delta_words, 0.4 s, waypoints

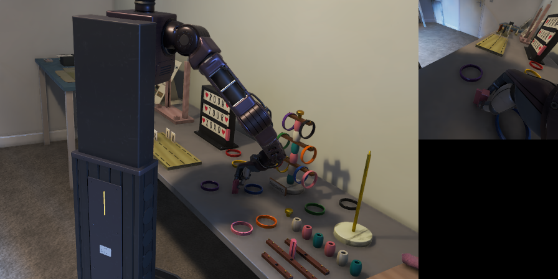R 152 718 1468, -36 91 -20, -48 0 88, 4, tips 13 26 105, 14 49 106, 5 37 62, -8 34 55, -18 32 50. Base. Camera 738, 2 35 94, 100 -6 0

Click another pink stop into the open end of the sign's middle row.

R up 16 close 4t501511497i501490496m500500496r500500497l501500497 B500501500
